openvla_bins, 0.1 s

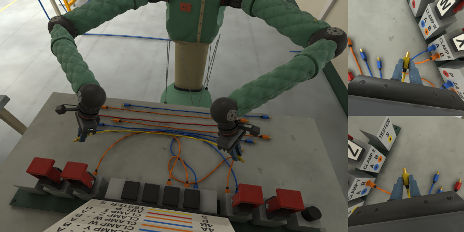R -367 82 738, -45 71 55, -49 -71 51, 17. L 235 147 697, 36 79 50, -67 59 -44, 17. Base. Camera 764, 1 -59 -81

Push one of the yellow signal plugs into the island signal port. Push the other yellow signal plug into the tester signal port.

122 132 124 128 121 119 0 109 130 125 128 135 138 0 128 128 128
